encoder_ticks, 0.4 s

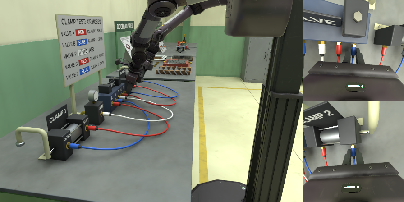R joints 83 54 -121 77 -29 8 -60, 569 -328 48, 32 25 -91, 1 -96 -26, 13. L joints 80 -1 -119 63 -39 -8 -22, 568 -82 48, 32 -24 -92, 0 -97 25, 14. Torso joints 811. Base. Camera 241 1004 382, 18 -93 -32, -98 -19 0
2989,2664,667,2925,1718,2143,1365,13,2960,2041,691,2760,1601,1957,1803,14,811,0,0,2048

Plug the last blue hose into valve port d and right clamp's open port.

2977,2625,676,2865,1726,2163,1369,1,2950,2018,687,2690,1614,1984,1778,0,811,0,0,2048
